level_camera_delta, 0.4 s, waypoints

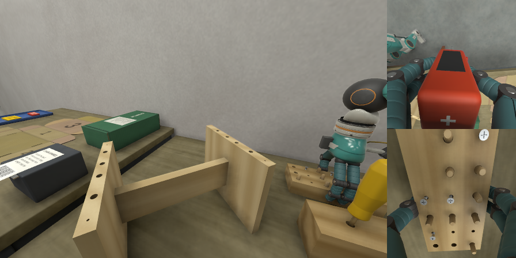R 368 279 292, -1 100 -2, -42 -2 -91, 83, tips 0 -50 146, 12 50 147, -12 50 147. L -527 -65 -33, -1 100 -2, -84 1 54, 35, tips 0 25 144, 12 -27 146, -12 -27 146. Base. Head 0 22. Camera 1068, 0 38 93, 100 0 0

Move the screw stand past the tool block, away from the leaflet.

R500505499500500500485t500553483i500454489m500454489 L500499500500500500485t500456474i500539483m500541480 B500500500
